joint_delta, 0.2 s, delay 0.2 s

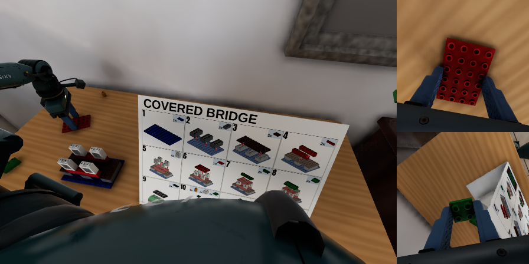R joints 114 45 -90 99 -70 104 -25, 440 -205 332, 1 1 -100, -99 16 -1, 31. L joints 87 84 -114 69 -80 64 -65, 358 635 20, 0 0 -100, -75 -67 0, 56. Torso joints 349. Base. Head 22 50. Camera 101 28 512, 59 24 -77, 37 -93 0

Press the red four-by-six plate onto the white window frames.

R500501500501500500500469 L571589571641412623505490 B500500500 E500500
